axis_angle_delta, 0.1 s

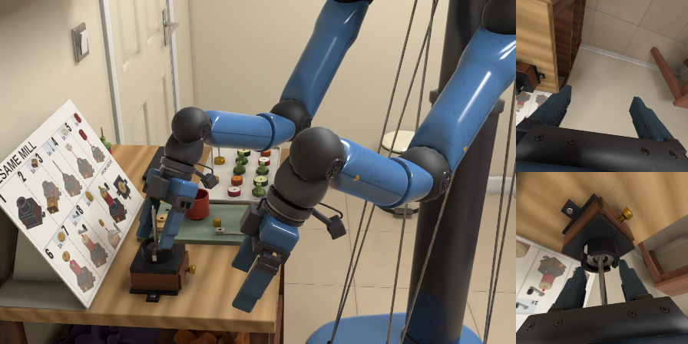R 730 -54 962, 49 13 -86, -25 97 0, 52. L 739 262 1049, 41 -22 -88, 55 83 5, 94. Base. Camera 1151 876 1592, -52 -73 -44, -81 59 -1

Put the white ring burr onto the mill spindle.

right position: -0.5 -0.1 0.4; rotation: -0.89 0.45 0.00 0.1; gripper: 5.8
left position: 0.0 0.0 0.0
base: 0.0 0.0 0.0
